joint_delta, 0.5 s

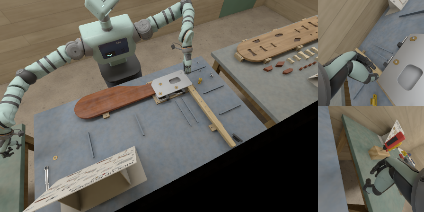R joints 37 85 -20 65 80 -78 70, 515 -690 65, 0 -1 -100, 57 -82 1, 9, tips 14 24 91, 15 54 92, 6 38 59. L joints 83 111 -68 124 106 -58 45, 466 354 150, 0 0 -100, -98 20 0, 12, tips 13 -27 104, 18 -52 105, 3 -52 105. Torso joints 192. Base. Camera 1021 -62 845, -48 19 -85, 41 91 -3

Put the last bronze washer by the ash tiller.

R568430455621458411618508t500495500i499507500m500499503 L500501500500500501500501t500500500i500500500m500500500 B500500500
